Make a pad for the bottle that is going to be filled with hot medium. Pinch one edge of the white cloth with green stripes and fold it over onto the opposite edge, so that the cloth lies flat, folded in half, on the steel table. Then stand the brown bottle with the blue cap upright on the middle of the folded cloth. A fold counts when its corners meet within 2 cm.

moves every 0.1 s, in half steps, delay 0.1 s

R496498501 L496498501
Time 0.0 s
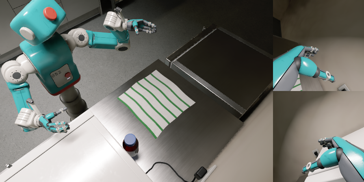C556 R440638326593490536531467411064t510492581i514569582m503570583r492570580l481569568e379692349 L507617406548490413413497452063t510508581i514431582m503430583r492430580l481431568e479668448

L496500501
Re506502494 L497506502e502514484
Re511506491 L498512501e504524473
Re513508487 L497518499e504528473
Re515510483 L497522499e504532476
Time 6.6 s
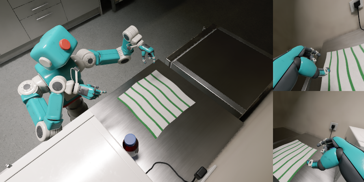C556 R463665371556569546575480437025t510507582i510555583m504529549r493526544l486526540e408681333 L514677419516589457411532533016t510487582i510451583m504471548r493473543l486474539e476699455

R519536533493498514500t500503500i500497500r500500499e513482508 L504528509532516491500t499504500i499495500m500500501r500500501l501500500
R519538533493498514500t501518497i501483497m500500499r500500498l500500499e514482510 L504528509532516491500
R519540533494498513500t500503500i500497500r500500499e512478511 L502530511532516491500t500499500i500501500
R519540533494500513500m499500500e512476511 L502530511532516491500
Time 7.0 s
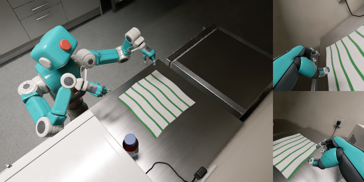C556 R467672377549576543578484439010t510517581i510544582m504529549r493526543l486526539e410676335 L516683421518595474417528548020t510490582i510448583m504471549r493474544l486474539e475700456

R518542531496500512500m500500501r500500501l500500501e519486518 L502530511531516489500
R520544530496502512500i500503500e527506523 L502532511531516489500
R520546530496502512500e529512526 L502532511531516489500
R520548530495502510500t500499500 L502532511531516489500
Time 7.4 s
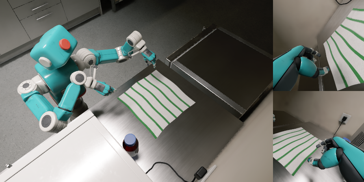C556 R472683385541582539578490438019t510511582i510551582m504529549r493526544l486526540e415676340 L517691425524597497427520565020t510490582i510448583m504471549r493474544l486474539e473702458

R520550530497502509500 L502532511530516488500
R520552527497502509500e520498523 L502534511530516488500
R520554527497504509500e518484524 L500536512530516488500
R520554527498504508500e519486526 L500536512532514486500
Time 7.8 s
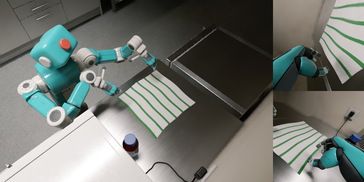C556 R476693390537585537578493437020t510510582i510551582m504529549r493526544l486526540e420675345 L518697427532594513436512576020t510490582i510448583m504471549r493474544l486474539e470705459

R518554524500504507500e519492528 L502534511529514486500
R516544518500504507500 L503528508523512487500
R510530512501504504500 L499518506516508492500
R502516506 L497510502508504495500
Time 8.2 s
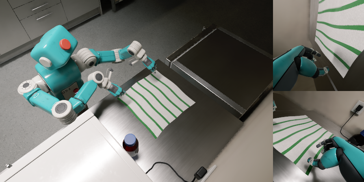C556 R480703394534587535576497435020t510510582i510551582m504529549r493526544l486526540e423675350 L520704429542587526443503582020t510490582i510448583m504471549r493474544l486474539e467708461

hold
hold
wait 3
R496498501 L494496502
hold
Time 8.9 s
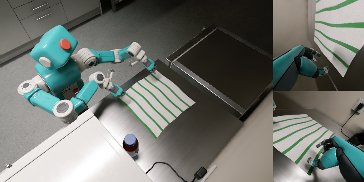C556 R480704394534587536576497435020t510510582i510551582m504529549r493526544l486526540e423676350 L520704429543586527443503582020t510490582i510448583m504471549r493474544l486474539e467708461

R496498501
R496498501 L496498501
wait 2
R499516506 L501516504
R504542514502498499500 L508542512
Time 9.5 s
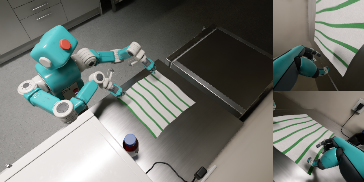C556 R480705395534587535576497435020t510510582i510551582m504529549r493526544l486526540e424676350 L520705429543586526443503582020t510490582i510448583m504471549r493474544l486474539e466709461

R507558517 L509558513501500502500
R504562514502496499500 L506562513
R500550507e500546507 L501548509
R498530504e498540504 L498528504
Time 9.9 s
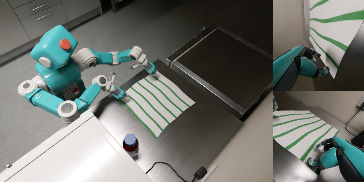C556 R482716397533587537577498436020t510510582i510551582m504529549r493526544l486526540e425684353 L522716432542587527443502582020t510490582i510448583m504471549r493474544l486474539e460715460

R496516501e498526504 L497516499500502500500
R497512499e498522504 L497512499
R497506499e499514503
Re501504502 L498504501
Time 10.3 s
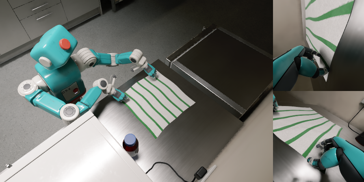C556 R482719397534586538577498436020t512511582i510551582m504529549r493526544l486526540e424689353 L521720432542587527444502583019t508489582i509448583m504471549r493474544l486474539e459716460

Lt503501500
Rt497500500
Rt497502500i500498500 Lt503498500i501504499
Rt498504500i500496500m500500499l500500499 Lt503495500i501506499m500500499
R499504503499502498500t499511498i501489498m500500498r500500498 L498504501t503488498i502513497m500500498r500500498l500500499
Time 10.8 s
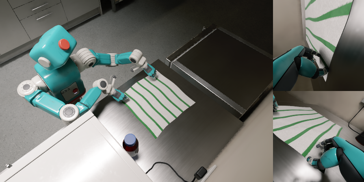C556 R482720397533586538577498436019t512511582i510550582m504529549r493526544l486526540e424689353 L521720432542587527444502583018t508489582i509450582m504471549r493474544l486474539e459716460

Rt499518496i502483496l501500498 L498504501497500499500t504481496i503518496l500500498
Rt499518495i502484495m500500498r500500498 Lt504482496i503516496m500500498
R497502499499500498500t499513496i501489496m500500498r500500498l501500498 Lt503487496i502513496m500500498r500500498
Rt499505499i500496499m500500498r500500498 L497502502500502500500t501492498i501510497m500500498l501500498
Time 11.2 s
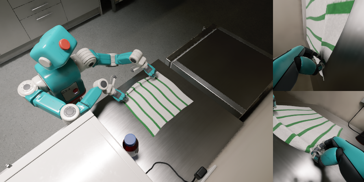C556 R482720398534586537577497436000t513526579i512536579m504529547r494526542l486526537e424689353 L522720432543587525444503583000t510472579i511462580m504471547r493474541l486474537e459716460

R496498501499502498500m500500498r500500498l500500498 Lt501494498m500500498r500500498
R496498501499502498500t499506498i501494498m500500498r500500498 L497502502499500498500t502493498i502510497m500500498r500500498
R497500499t499509497i501491497m500500498l500500498 Lt502492497i502511496m500500498l500500499
R497500499499500498500t499506498i501494498m500500498r500500498 Lm500500498r500500498l500500499
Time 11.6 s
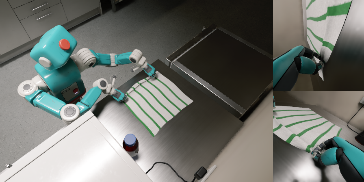C556 R482720397536586536576496435000t512526580i511536580m504529544r494526539l486526535e424689353 L522720432544586524445505583000t510472579i511463581m504471544r494474539l486474535e458716460

Rm500500498 L497504502498502501500t502491496i502512495m500500498
R497500499499502498500t499508497i501492497r500501499l500501499 Lr500499499l500499499
Rt499510496i501490496 L497504502500500500500m500499499
Rm500501499 Lm500499499
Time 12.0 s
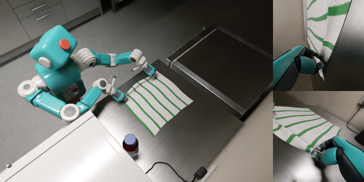C556 R482720397537586536576495435000t512526580i511536581m504529542r494527538l486527534e424689354 L522720432545586523445506584000t511472580i512463581m504471542r494473538l486473534e458717460

Rt500511495i502489495r500501499l500501500 Lr500499499
hold
hold
R497494502500498500500t499510496i500490495r499501500 L496496501t501490496l500499500
R497482502t498505499i499495498 L494486502500500500500
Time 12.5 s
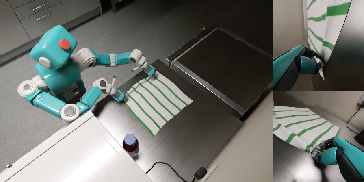C556 R482720398536586536576495435000t513526580i512536581m504530542r494528537l486528534e424689353 L522719432544587524445505583000t511473580i512463581m504470541r494472537l486473534e458717460

R494466502500496500500t498502500i499498500 L493470504501500497500t501491496
R491456504502496499500m500500501 L490456507501502494500t500496499i500507498r499499500
R484446508503496498500t499503499i500496499r500500501 L485444510501502494500t500499500i499504499
R480436513503494498500t499504499e501456494 L478436514501502494500t500498500m500500501
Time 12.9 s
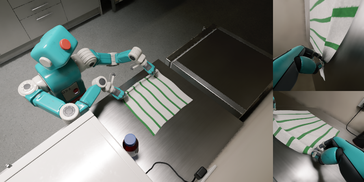C556 R481713398536586537577495437000t511526581i511536582m504530542r493528537l486528534e424684352 L521713433547585524446506584000t511473580i512463582m504470541r493472537l486472534e460714461

R476434518502494499500e499438496 L474434519501502494500t500497499i500505498r500500501
R473436520502494499500e499430503 L469434522498500494500
R469438522502494499500l500499501e492428503 L467438526499500496500r500501501l500501501
R466442525503496501500e490430507 L464442529501502494500
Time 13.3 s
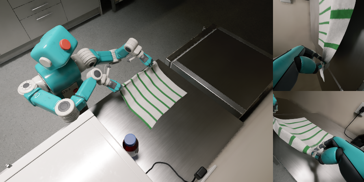C556 R476699402535585540580495440000t511526581i511536582m504530542r493528538l486528534e424670352 L516699437550583523447509584000t510473580i511464582m504470542r493472538l486472534e462710463

R469450522503496501500i501495498e488436510 L467450526
R474462519502496499500e488450510 L473460520501500497500e503478515
R483478511e492470505 L482476512e498484516
R491490504
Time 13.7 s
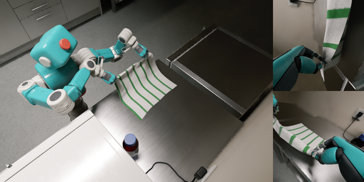C556 R471690407534584542582496442000t511526581i511536582m504530542r493528538l485527535e421659354 L509690442552582523448509585000t510474580i511464582m504470542r493472538l485473535e463706466

hold
hold
hold
hold
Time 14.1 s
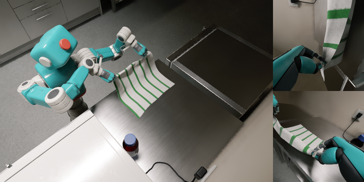C556 R471689406534584542582496442000t511526581i511536582m504530542r493528538l485527535e421659354 L510689442552582523448509585000t510474580i511464582m504470542r493472538l485473535e463706466

R508502490e497494499 L508498490499500498500
R522502476498502501500e493490497 L519500478497502499500
R537504461e496500493 L533504466
R545508452498504504500 L540508459497502499500
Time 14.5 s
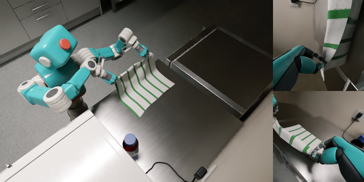C556 R476690402534585541581496442000t511526581i511536582m504530542r493528538l485527535e420658353 L514690438552582522448510585000t510474580i511464582m504470542r493472538l485473535e465704466

R548516449498504504500 L543514455496502501500
R548522449497504502500e511532495 L541520457496502501500
R546526453495504503500e513536498 L539526460494502499500
R544532454495504503500 L537532461494504499500
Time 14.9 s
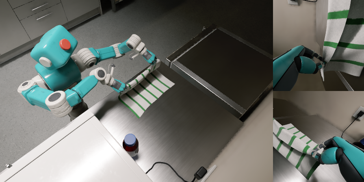C556 R487695391532587538579497439000t511526581i511536582m504530542r493528538l485527535e422663352 L524694429552583519449513585000t510474580i511464582m504470542r493472538l485473535e468701465

R539540458495504503500 L534540464496504501500
R536546460496506505500e518552510 L532546465496504501500
R532552465496506505500e519558511 L530550469494502499500
R530556469497506502500e516556518 L526554474494502499500
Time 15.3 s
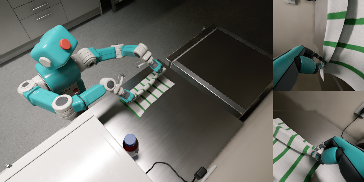C556 R496706382530589534577498436000t511526581i511536582m504530542r493528538l485527535e425673353 L532706420553584514451516586000t510473580i511464582m504470542r493472538l485473535e470701463

R522552476497504502500e516548521 L519552478
R514546481497504502500e509540518 L513546484497504499500
R508536487497502502500 L508534487
R505526492 L505524492497502499500
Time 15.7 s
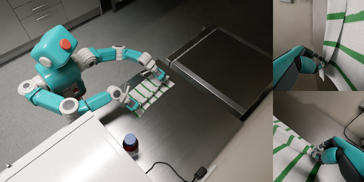C556 R500715378529590531576498435000t511526581i511536582m504530542r493528538l485527535e426681356 L536715417553584512453518587000t510473580i511464582m504470542r493472538l485473535e470702461

R499514496 L501512497
L497502499
R496498501500502500500
hold
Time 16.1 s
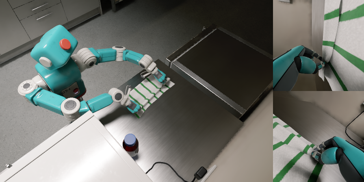C556 R501717378529590531575498434000t511526581i511536582m504530542r493528538l485527535e427682357 L536716417553584511453518587000t510473580i511464582m504470542r493472538l485473535e470703461

hold
Lm500500501
Rt499501499i500499499m500500501r500500501l501500501 Lt501500500i500502499r500500501l501500501
Rt499495501i499504501m500499504r500499503l501499502 Lt500505501i499496500m500502503r501501502l501501502
Rt499491501i499508501m500499506r500499504l500499504 Lt500509501i499492501m500501505r500501504l500501504
Rt499491501i499508501 Li499492501r500501504
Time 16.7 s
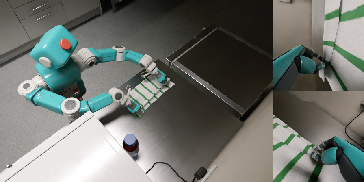C556 R501717378529590531575498434002t510523581i510540582m504529546r493527541l486526537e427682357 L536716417553584511453518587001t510478581i510460582m504472546r494473541l486474537e470703461

Rr500499502 Lt500506501m500500503
Rr500500501
Lm500500501
R494494499499500498500t500498500i500503500r500500501 L496494501t500502500i500497500
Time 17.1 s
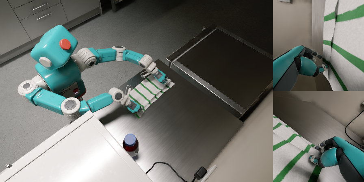C556 R501717378529590531575498434010t510517582i510545583m504529549r493527543l485526539e427682357 L536716417553584511453518587010t510484582i510456582m504472549r493474543l485474539e470703461

R492476498493502493500 L493476500494502499500
R489460498487504487500t500496500i500504500 L488458500491504497500t500504500i500496500
R479464504484506487500 L482462509488504493500
R471480514483506485500t500495500i500504500e497502492 L475480521488504493500t500505500i500496500
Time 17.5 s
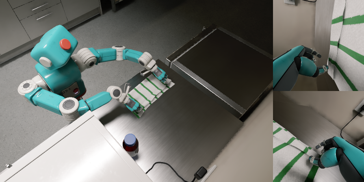C556 R498710378538590521572486433016t510513582i510549583m504529549r493527544l485526539e426678354 L534710417556583504456525586016t510487582i510451582m504471549r493474543l485474539e469703462

R464502521483506485500e495518492 L471502529487504494500t500503500
R462520525483506485500t500495500i500504500e500530500 L470520531487504494500t500504500i500496500
R469530518483506485500e499538503 L478530524488504493500t500503500
R484530505486506485500e500542507 L492530513490502495500
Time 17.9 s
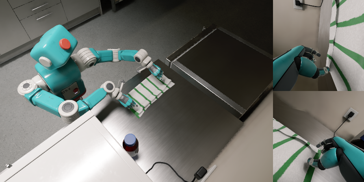C556 R493714381547588510568471432023t509509582i510553583m504529549r493527544l485526539e425683353 L530713423559581496460534585021t510491582i510447582m504471549r493474543l485474539e461711464

R508518483491504489500 L515518490493502497500
R528506463 L534506471
R536500453 L544500462
R538496452 L546496460
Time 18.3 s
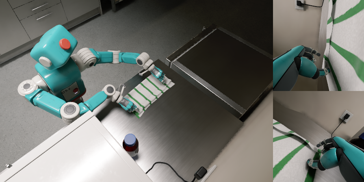C556 R499716374551586506565465432024t509508582i510553583m504529549r493527544l485526539e425686354 L538716417559580493461537584023t510492582i510447582m504471549r493474543l485474539e465709461

R537496454 L544496462
R534494456 L542494465
R522484471 L528482477
R508470487 L510468489
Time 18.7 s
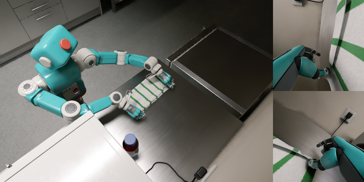C556 R506715366551586506565465432024t509508582i510553583m504529549r493527544l485526539e426685356 L546715411559580493461537584023t510492582i510447582m504471549r493474543l485474539e474704454

R492452503 L492452503
R483444511 L482444512
R485460510 L483460511
hold
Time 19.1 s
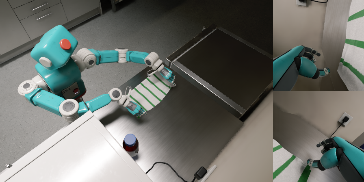C556 R505706368551586505565465433024t509508582i510553583m504529549r493527544l485526539e426680354 L544705412560580493461537584023t510492582i510447582m504471549r493474543l485474539e475701456

hold
hold
R491528487 L496498501
R488554474
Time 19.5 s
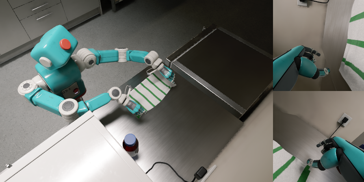C556 R504708367551586505565465433024t509508582i510553583m504529549r493527544l485526539e425681353 L545705412560580493461537584023t510492582i510447582m504471549r493474543l485474539e475701456

R492548474
R501528480
R502512489
R498504497
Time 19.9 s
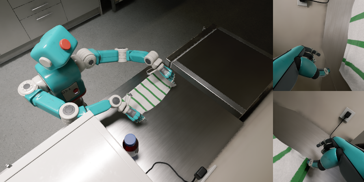C556 R505715362551586506565465432024t509508582i510553583m504529549r493527544l485526539e424685353 L545705412560580493461537584023t510492582i510447582m504471549r493474543l485474539e475701456

R494504502
R495508503
R495508503
R494506502
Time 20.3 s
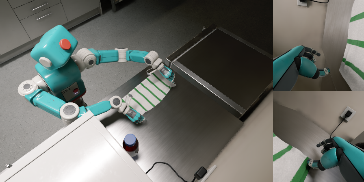C556 R505717362551586505565465433024t509508582i510553583m504529549r493527544l485526539e425686353 L545705412560580493461537584023t510492582i510447582m504471549r493474543l485474539e475701456

hold
hold
R497488499
R496472501
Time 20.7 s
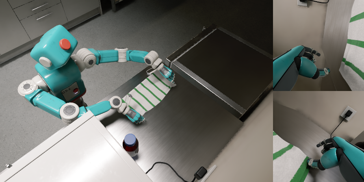C556 R505716362551586506565465432023t510508582i510553583m504529549r493527544l485526539e424686353 L545705412560580493461537584023t510492582i510447582m504471549r493474543l485474539e475701456

R490448507
R485436510
R487454509
hold
